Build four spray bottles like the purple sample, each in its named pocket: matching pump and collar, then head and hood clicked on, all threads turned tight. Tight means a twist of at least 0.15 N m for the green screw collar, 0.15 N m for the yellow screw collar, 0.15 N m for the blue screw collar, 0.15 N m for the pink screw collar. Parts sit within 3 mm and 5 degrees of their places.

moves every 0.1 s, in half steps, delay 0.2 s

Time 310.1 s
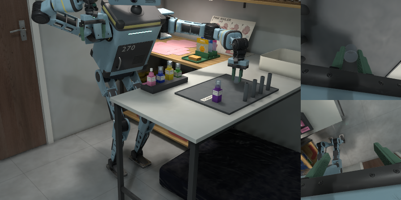C523 R424603693500600499418499443110e353571712 L625670717501600501421500562029e600612789

L386472497
L386472495499498503500
L384472496500496500500
L385472498500496500500
L385472498
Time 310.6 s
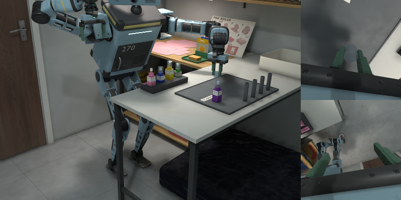C523 R424603693500600499418499443110e353571712 L595662716500600501420500560029e601609792

L384474496501498502500
L386474497
L386472497501498502500e475482450
L386472497e471480447
L385474498500498500500e464482442
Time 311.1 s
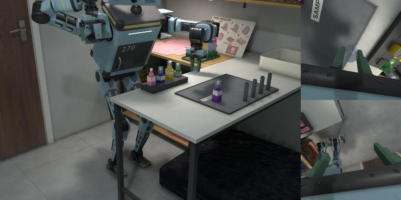C523 R424603693500600499418499443110e353571712 L563655716501600501419500558029e597607783

L385472498500496500500
L386472497
L386474497
L386474497500498500500
L394480498
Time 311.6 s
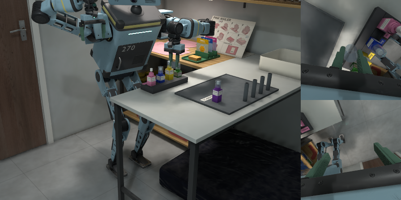C523 R424603693500600499418499443110e353570712 L532647715501600500417501556029e587602767

L403488499499498503500
L430500499499498503500
L457514499500498500500
L479516499
hold
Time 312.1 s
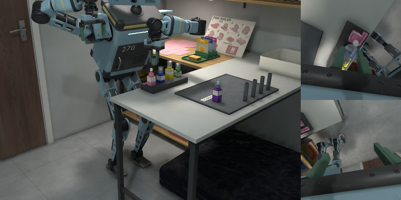C523 R424603693500600499418499443110e353570712 L506643714501600500416501554029e571598752

hold
hold
L500500500
L500506500498500501500
L501522502495500503500
L502536504490500503500
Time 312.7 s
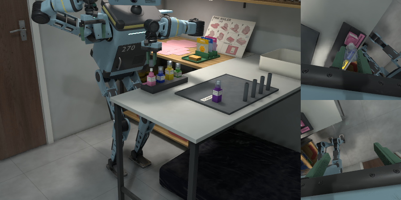C523 R424603693500600499418499443110e353571712 L503645714501600500416501554029e569599751

L501540502487500502500
L499538503489506501500
L500526500496524500500
L500514500498548496500
L502506499498578492500
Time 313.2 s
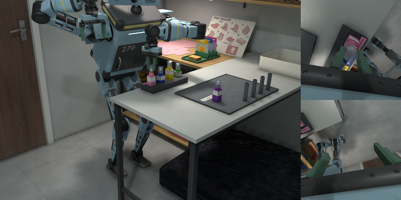C523 R424603693500600499418499443110e353571712 L503653714499600492417504555029e572604753

L499502498500602491500
L499502498507608492500e493492495
L499504498513600494500
L500504500509562496500
L500502500504522498500
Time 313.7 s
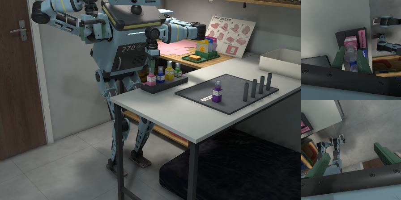C523 R424603693500600499418499443110e353571712 L503655714499600494477505597029e571605752

hold
hold
L500506500502500499500
L500512500
L500520500503500501500
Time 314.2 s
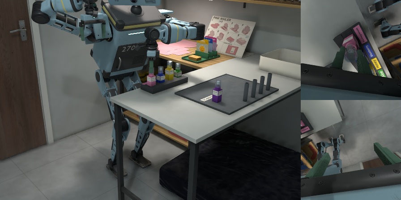C523 R424603693500600499418499443110e353571712 L503656714500600499505501600029e570604751

L500528500
L500532500
L500534500502500499500
hold
L500532500
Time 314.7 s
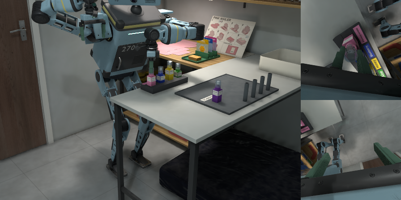C523 R424603693500600499418499443110e353571712 L503656714500600500505500600029e569605751

L500520500501506502500
L500506500501516502500
L500502500500538500500
L500500500500552500500
L500496500500540500500
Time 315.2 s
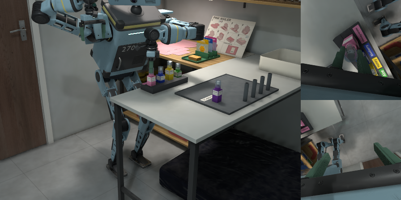C523 R424603693500600499418499443110e353571712 L503656714500600500510500599029e569605751

L500490500
hold
L500494500
hold
hold
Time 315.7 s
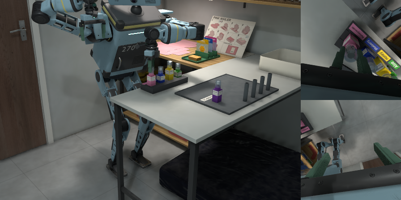C523 R424603693500600499418499443110e353571712 L503655714500600500535499594029e569604751

L500504500
L500508500500500500514
hold
hold
hold
hold
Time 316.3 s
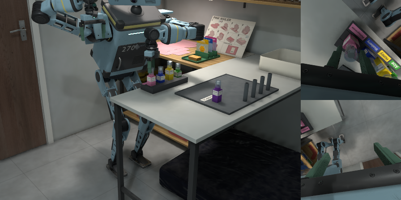C523 R424603693500600499418499443110e353571712 L503656714500600501535499594043e569605751

L500486500
L500468500500500500527
L500446500
L500434500
L500430500
L500436500
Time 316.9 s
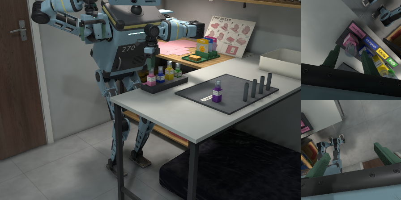C523 R424603693500600499418499443110e353571712 L503649714500600500535500594060e569601751

L500450500
L500468500
L500484500
hold
hold
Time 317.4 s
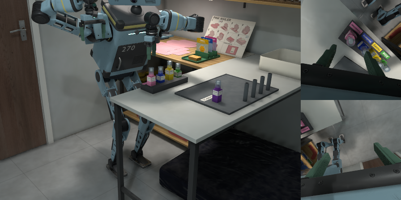C523 R424603693500600499418499443110e353571712 L503634714500600500535499594070e568593751

hold
hold
hold
hold
hold
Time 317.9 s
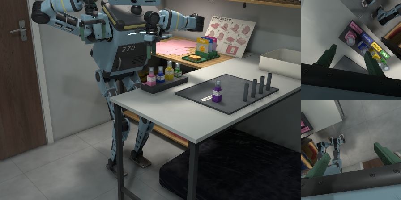C523 R424603693500600499418499443110e353571712 L503633714500600500535499594070e568593751

hold
hold
hold
hold
hold
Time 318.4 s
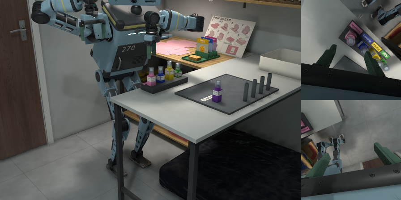C523 R424603693500600499418499443110e353571712 L503634714500600500535499594070e568593751

done
